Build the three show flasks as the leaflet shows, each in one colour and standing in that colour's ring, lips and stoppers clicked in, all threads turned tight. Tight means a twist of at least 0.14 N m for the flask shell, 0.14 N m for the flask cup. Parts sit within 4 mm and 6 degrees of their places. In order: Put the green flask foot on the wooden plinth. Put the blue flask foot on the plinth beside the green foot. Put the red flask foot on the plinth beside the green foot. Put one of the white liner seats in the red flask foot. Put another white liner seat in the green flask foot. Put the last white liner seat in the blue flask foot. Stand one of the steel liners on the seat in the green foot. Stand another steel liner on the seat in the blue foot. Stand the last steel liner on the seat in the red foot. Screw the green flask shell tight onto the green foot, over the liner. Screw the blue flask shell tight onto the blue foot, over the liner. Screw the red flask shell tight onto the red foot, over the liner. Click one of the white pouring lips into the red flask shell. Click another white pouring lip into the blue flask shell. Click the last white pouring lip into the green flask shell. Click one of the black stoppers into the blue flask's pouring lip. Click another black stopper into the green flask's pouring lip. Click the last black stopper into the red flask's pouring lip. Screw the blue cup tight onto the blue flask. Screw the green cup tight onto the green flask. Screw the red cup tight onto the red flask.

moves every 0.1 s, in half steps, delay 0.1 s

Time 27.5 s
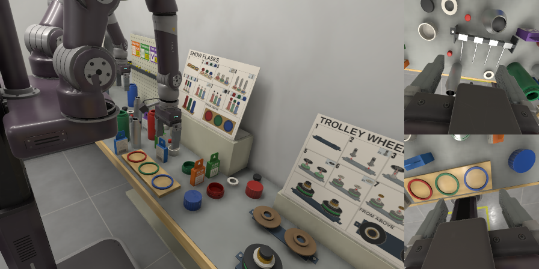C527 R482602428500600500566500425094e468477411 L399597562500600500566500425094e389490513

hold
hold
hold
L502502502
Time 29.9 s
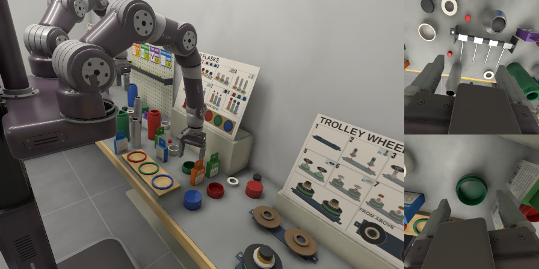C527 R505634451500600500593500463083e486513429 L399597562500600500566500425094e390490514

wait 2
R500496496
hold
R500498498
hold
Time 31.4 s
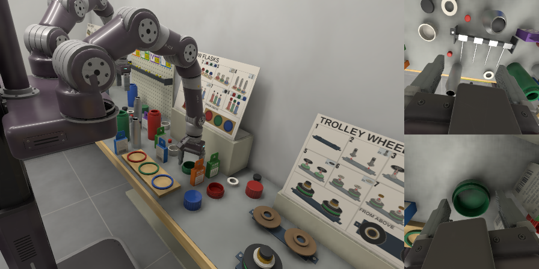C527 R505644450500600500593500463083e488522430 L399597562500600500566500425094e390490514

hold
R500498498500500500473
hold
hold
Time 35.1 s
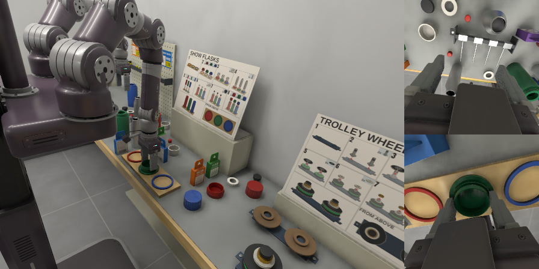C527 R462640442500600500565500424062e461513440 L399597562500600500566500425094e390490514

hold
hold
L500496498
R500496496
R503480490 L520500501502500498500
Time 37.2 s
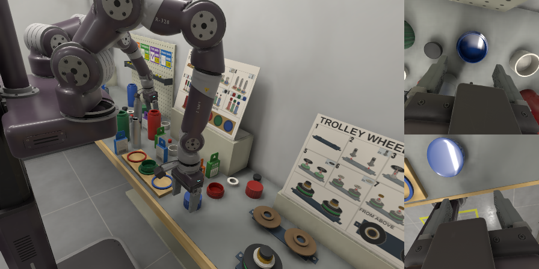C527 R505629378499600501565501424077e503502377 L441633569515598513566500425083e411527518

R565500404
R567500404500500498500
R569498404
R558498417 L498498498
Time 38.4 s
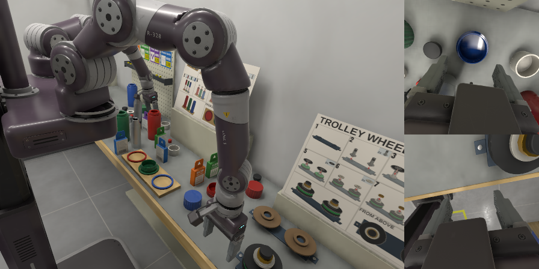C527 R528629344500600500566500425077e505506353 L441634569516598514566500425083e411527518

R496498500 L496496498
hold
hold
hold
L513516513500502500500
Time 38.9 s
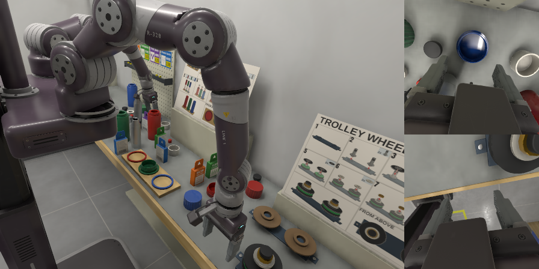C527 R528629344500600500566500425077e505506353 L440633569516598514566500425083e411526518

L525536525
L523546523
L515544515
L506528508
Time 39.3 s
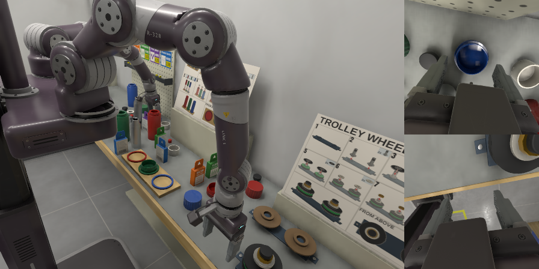C527 R528629344500600500566500425077e505506353 L444639573515598513566500425083e412538518

hold
hold
hold
L498500498502500500473
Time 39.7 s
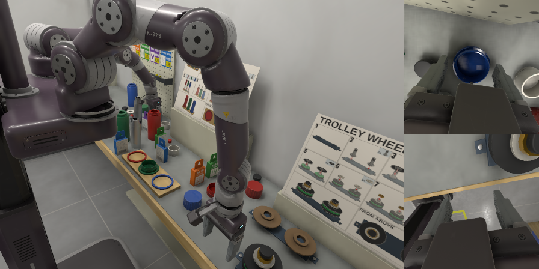C527 R528629344500600500566500425077e505506353 L445643574515598513566500425083e412543518

hold
hold
L500496500
L500492500
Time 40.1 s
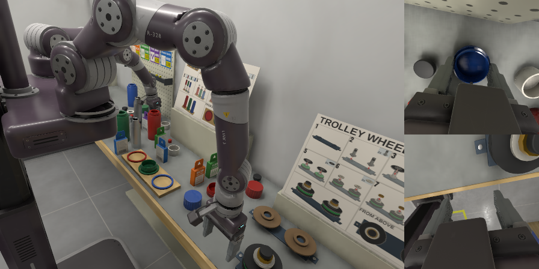C527 R528629344500600500566500425077e505506353 L445643573515598514566501425061e412543517

L498468492500500500494
L497442482
L498418462
L497408442498500500500
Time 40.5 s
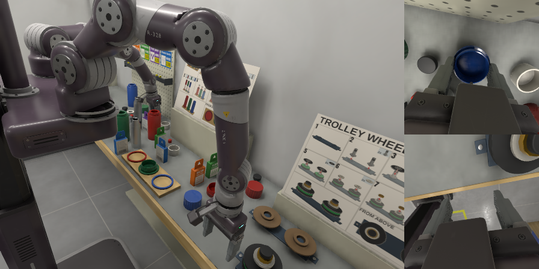C527 R528629345500600500566500425077e505506353 L445638572516598515566501425061e413534518

L496406430
L496408424
L498412424
L500414424
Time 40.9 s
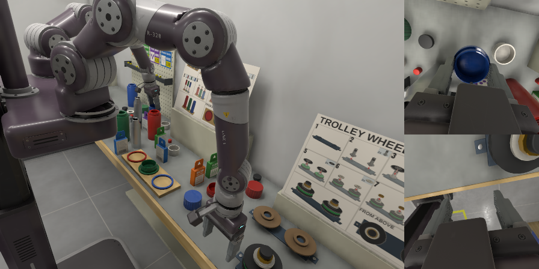C527 R528629344500600500566500425077e505506353 L445619559516598515566501425061e414509512

L502422422496504500500
L502430422
L501440418498504500500
L503448414498506502500
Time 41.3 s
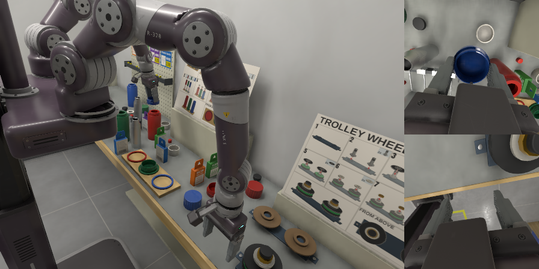C527 R528629344500600500566500425077e505506353 L446602543516598514565500424061e413490501

L507460409498508502500
L509470405498510500500
L511480401498510500500
L510488397498512500500
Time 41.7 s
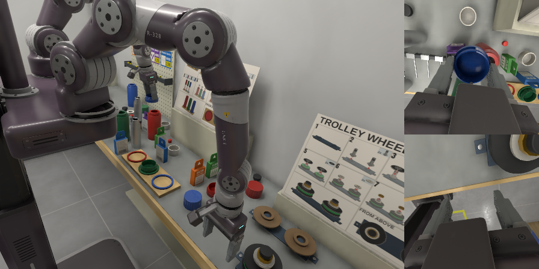C527 R528629344500600500566500425077e505506353 L448594525516598514561501421061e414478489

L514500395498516500500
L516508393498518500500
L520516393498520500500
L522520393498522498500
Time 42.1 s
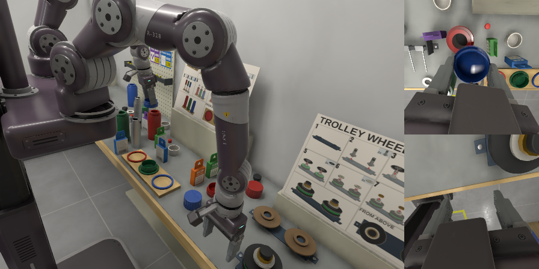C527 R528629344500600500566500425077e505506353 L451593503517598512552501415061e417474478

L526526392498524500500
L526532390498528500500
L530536390498532500500
L534534392498534498500
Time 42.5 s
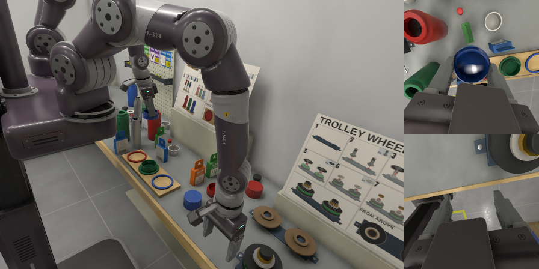C527 R528629344500600500566500425077e505506353 L456600481519598508537501407061e425477468

L536534392498536498500
L536534392498536498500
L538534394498536500500
L540534394498534500500
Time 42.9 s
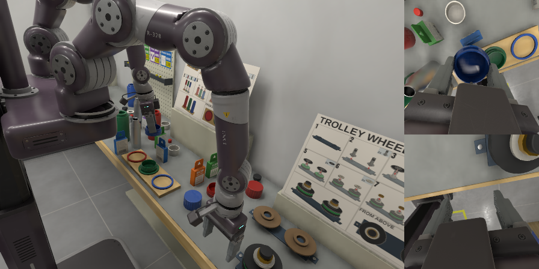C527 R528629344500600500566500425077e505506353 L463608459521598503512501401061e430486455

L542536396500532498500
L542536396500532498500
L544538397498530498500
L543540404498524498500
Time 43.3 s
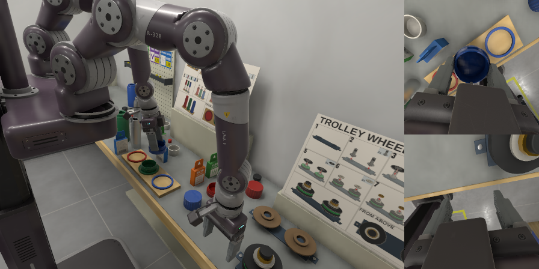C527 R528629344500600500566500425077e505506353 L472616438520598498489501401061e438494442

L534540424498518498500
L521536449500512500500
L511522473
L503506490500502498500
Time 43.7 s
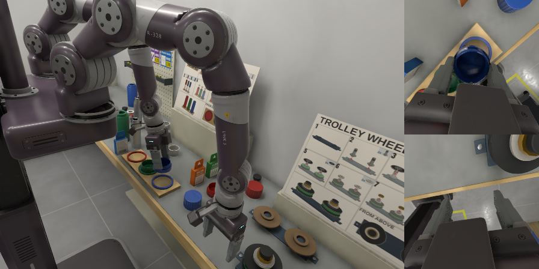C527 R528629344500600500566500425077e505506353 L479625423520598495475500403061e444504432

hold
L498498500
hold
hold
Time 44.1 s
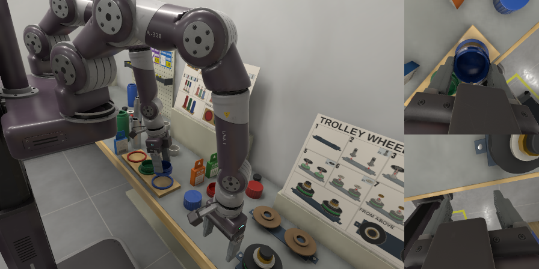C527 R528629344500600500566500425077e505506353 L480626421520598495474500403061e444504431

hold
hold
L496498504
hold
hold
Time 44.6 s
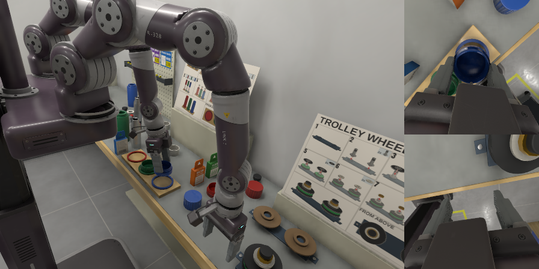C527 R528629344500600500566500425077e505506353 L480626422520598495474500403061e445505431

hold
L496522498
L496544494500502500500
L496554494
L496550498
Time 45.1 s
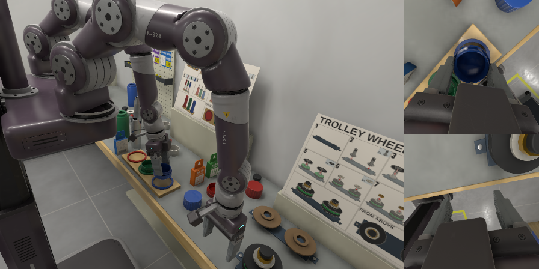C527 R528629344500600500566500425077e505506353 L479631421520598495474500403061e446509430

L498538500
L498526500
L496512500
hold
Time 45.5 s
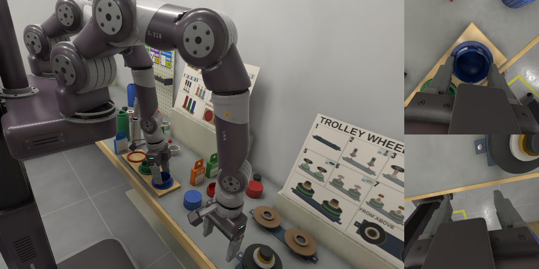C527 R528629344500600500566500425077e505506353 L480640421520598495474500404061e447517429

hold
L498498500500500500500
hold
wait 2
R498498500500500500506 L498498502500500500515
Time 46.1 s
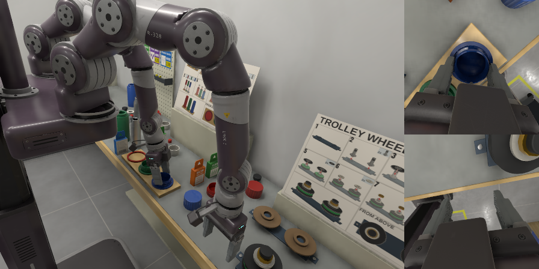C527 R528629344500600500566500425077e505506353 L480640420521598495473500404061e447517429

hold
hold
hold
R496498502
R497498524500504500500 L492480508500498500500
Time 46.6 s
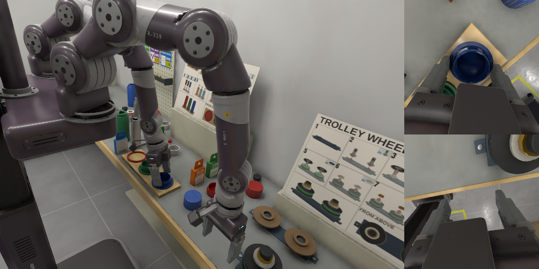C527 R528629344500600500566500425083e505506353 L480640421520598495473500404076e447517429

R501500554500512500500 L487456521500496500500
R503502584500518500500 L480436543500490500500
R502504604500522500500 L472430566500484502500
R502506612500524500500 L466430582500480502500
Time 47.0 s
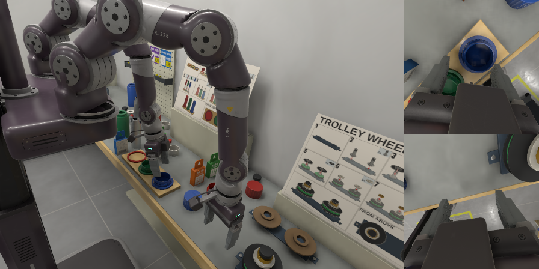C527 R529630357500600500558500419083e507506360 L477630426521598496478501402076e445509432

R504506614500526498500 L461436588500476502500
R504506612502526498500 L459438590500474502500
R504506612502524500500 L455440591500474504500
R504506614502524500500 L455444593500472504500
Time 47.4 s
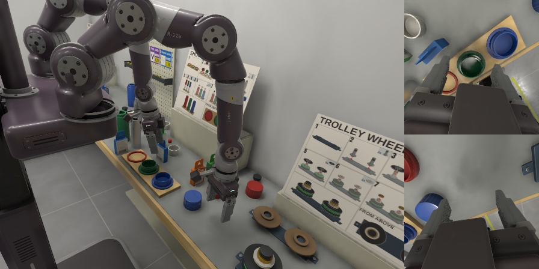C527 R530631381500600499542499409083e509507378 L470616444520598499495500400076e440495444

R504506614502524500500 L453448597500470502500
R504506614502526500500 L449456601500466502500
R506506612502526500500 L445464601500464502500
R503506596502520498500 L446472603500462502500
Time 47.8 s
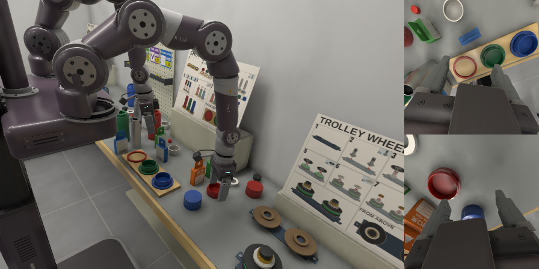C527 R531633405500600499525500403083e508510396 L460606463519598503518500402076e432484456

R502506574502514498500 L444480603500462502500
R500502542502510500500 L441488601500462504500
R499500516 L439492601500460504500
L439498601500460502500
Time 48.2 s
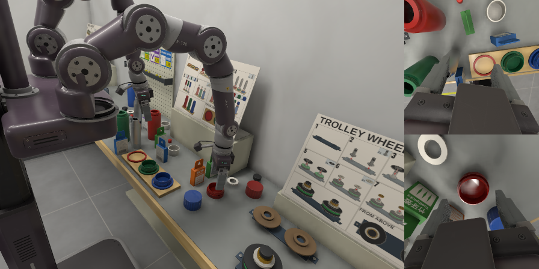C527 R532634418500600500515500401083e506513406 L450603483515599507544500410076e424479469

L437504600500460502500
L433510600500460502500
L429514600500460500500
L427520600500462500500
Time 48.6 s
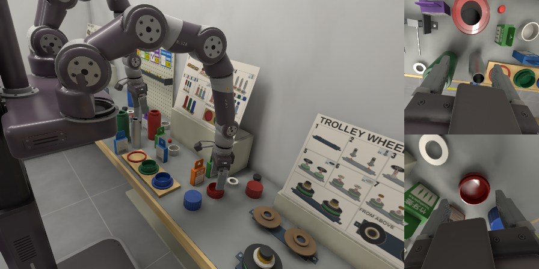C527 R532635418500600500515500401083e506513406 L438604503511599510568500426076e417480482

L427522598498462500500
L427524596498464500500
L425524594500464500500
L423524590500466502500
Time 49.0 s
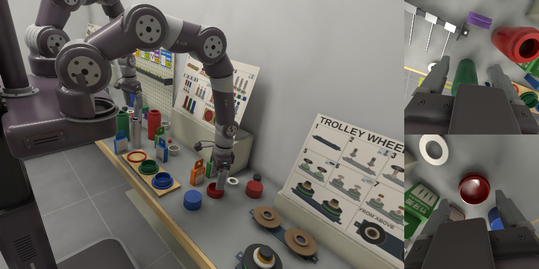C527 R532635418500600500515500401083e506513406 L425608523508599511585499447076e408485495

L425524590500468502500
L425526588500470502500
Re498502500 L425524588500472502500e455536557
L425522586500472502500
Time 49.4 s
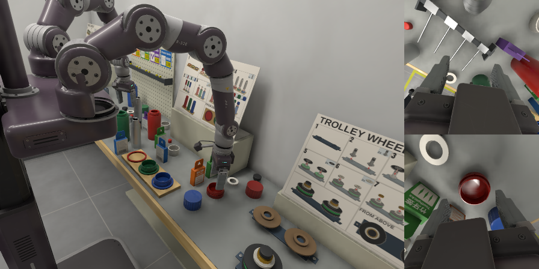C527 R532635418500600500515500401083e506513406 L410614542505599511594499467076e399492507

L425524584502474502500
L424524582502476502500
L425522584500478502500
R500498498 L424522582500478502500
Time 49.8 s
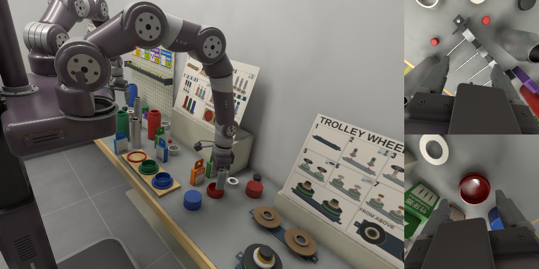C527 R532634418500600500515500401083e506513406 L394618559502599511599499484076e389500517

L422526580500480502500
L426532576500482500500
L430540570500484500500
L447544549502488502500
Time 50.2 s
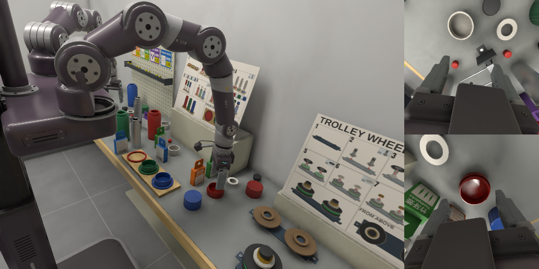C527 R532634418500600500515500401083e506513406 L379625576501600510600499498076e379513524

L467546528502492502500
L487532511
L496512502
hold
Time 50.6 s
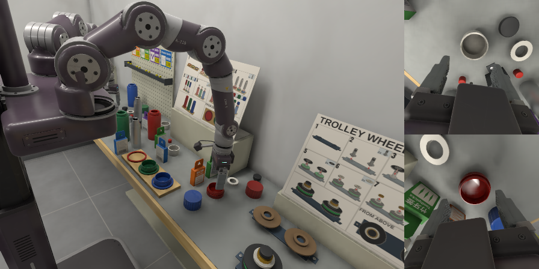C527 R532634418500600500515500401083e506513406 L373633582500600509600500503076e374527526

hold
hold
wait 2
R502498496 L502496496
hold
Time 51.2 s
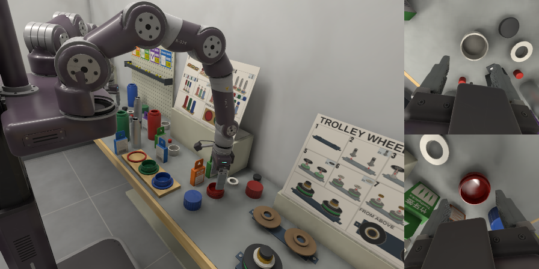C527 R532634418500600500515500401083e506513406 L373633582500599510600500503076e374527526

hold
hold
R500520496
R500540494
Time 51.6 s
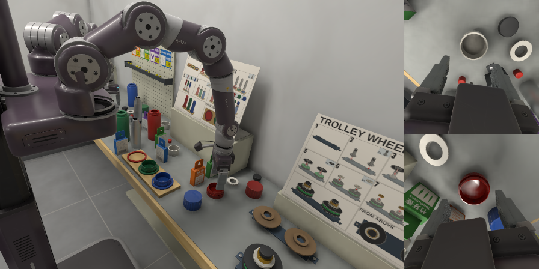C527 R532635418500600500515500401083e506513406 L373633582500599510600500503076e375527526

R502544492
R502536492
R500522494
hold
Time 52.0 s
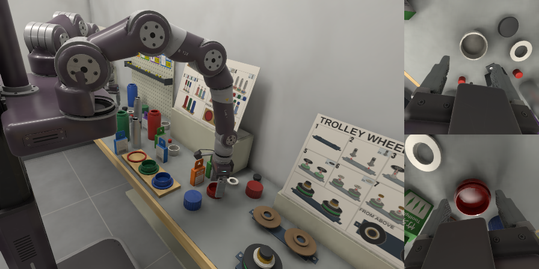C527 R533643417500600500515500401083e507521406 L373633582500599510600500503076e375527526

hold
hold
R500498498500500500474
hold
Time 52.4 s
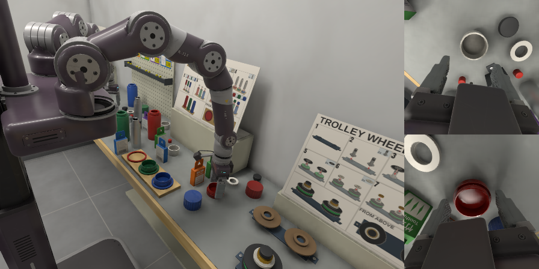C527 R532644417500600500515500401077e507522406 L373633582500599510600500503076e375527526

hold
hold
R498494498500500500494
R496472496
R492448492500498500500
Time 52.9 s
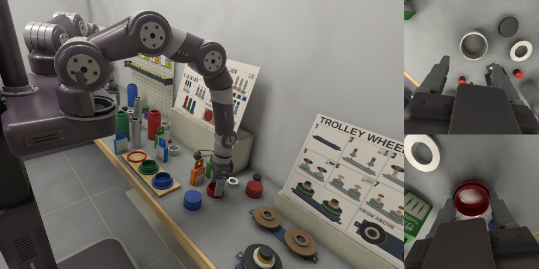C527 R532643417500600500515500401062e507522406 L373633582500599510600500503076e375527526

R479434485
R465434480500496500500
R446442473500494500500
R432452470500492502500
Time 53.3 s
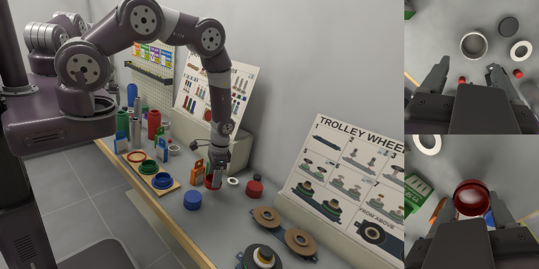C527 R527630414501600500518500402062e505509404 L373633582500599510600500503076e375527526

R414464471500490502500
R403476477498486502500
R395484490498484502500
R392490504500484502500 L500498498
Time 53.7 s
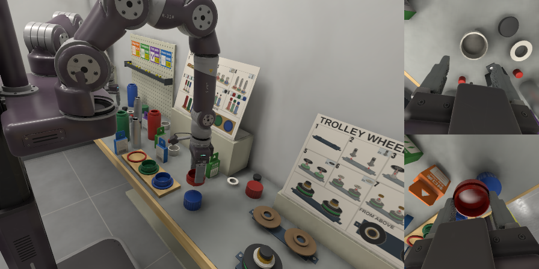C527 R509623409501600500526500403062e498498403 L373633582500599510600500503076e375527526

R393494520500482500500
R398498532500482500500
R404500545500482502500
R411502557500482502500
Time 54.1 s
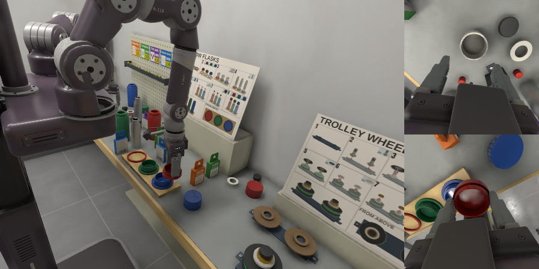C527 R487622415501600500538499407062e488495413 L373633582500599510600500503076e375527526

R415506565502482502500
R422506570502482502500
R426508576502482502500
R428508580502482502500
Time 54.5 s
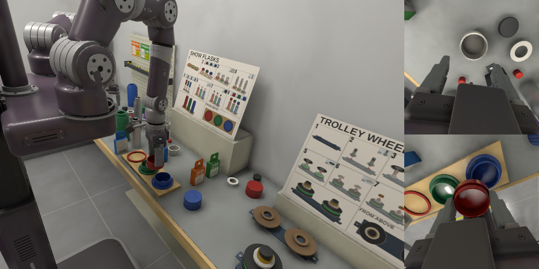C527 R469623429501600499549499413062e471496428 L373633582500599510600500503076e375527526

R432508582502482502500
R435508584502482502500
R437508586502484502500
R439508586502484500500
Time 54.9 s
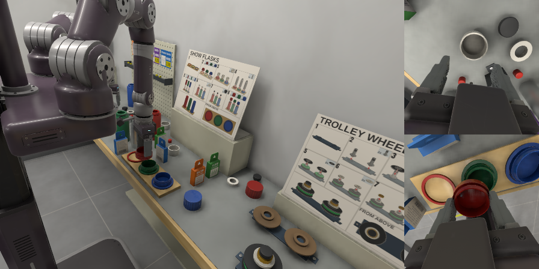C527 R454626447500600500560500420062e455499438 L373633582500599510600500503076e375527526

R450506573502486500500
R463504554502490500500
R479502527
hold
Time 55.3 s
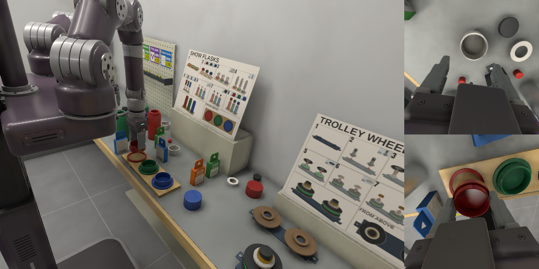C527 R445627460501600500567499425062e444502443 L373633582500599510600500503076e375526526

hold
hold
R498520500 L499516512
R494542502 L500536528
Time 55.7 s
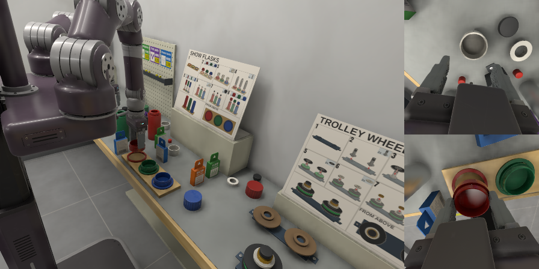C527 R445627461500600500567500425062e444502443 L373633582500599510600500503076e375526526

R496552502 L500544532
R498548502 L499536526
R500536498 L499520514
R500524496
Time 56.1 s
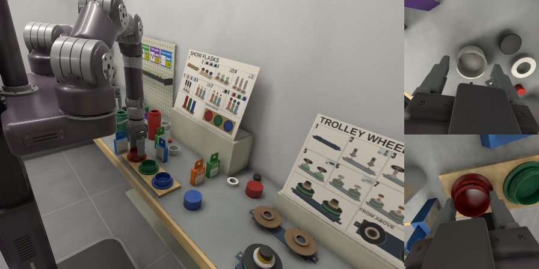C527 R444638462500600500567500425062e443512446 L373641588500600509600500503076e375542526

R502510498
hold
hold
R500498498
